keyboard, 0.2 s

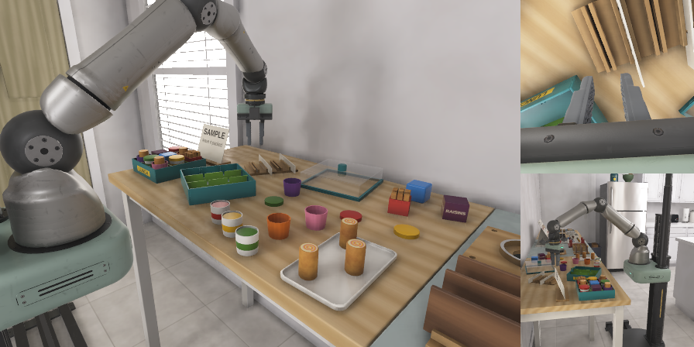R -19 227 1025, -1 100 -1, 100 1 -4, 28. Base. Camera 339, 0 31 95, 100 1 0

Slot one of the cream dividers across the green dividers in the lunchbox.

> d19 f5 w32 q10
